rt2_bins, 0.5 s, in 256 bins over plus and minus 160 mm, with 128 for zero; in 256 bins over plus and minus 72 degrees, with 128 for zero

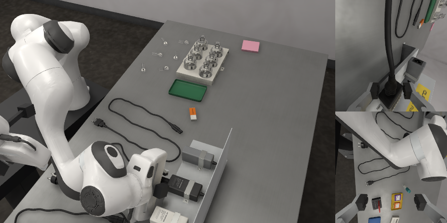R 531 -122 1190, 15 27 -95, 95 24 22, 80. L 714 129 945, 11 77 -63, -13 64 76, 40. Camera 1051 -301 1804, -40 56 -72, 82 57 -2

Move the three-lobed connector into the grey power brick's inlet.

0 128 128 128 128 128 128 0 128 132 125 128 128 128 255
